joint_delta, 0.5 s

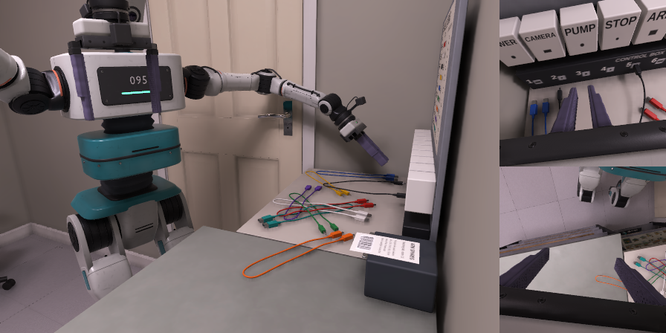R joints 131 36 -96 109 -53 97 -107, 350 -128 1133, 0 0 -100, 0 100 0, 128. L joints 54 88 -69 87 67 -33 31, 543 632 902, 68 22 -70, 31 -95 0, 21. Torso joints 351. Base. Camera 1013 -391 1193, -71 64 -27, 68 73 -4

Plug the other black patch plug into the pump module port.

L451482481345750594220500 B500500500
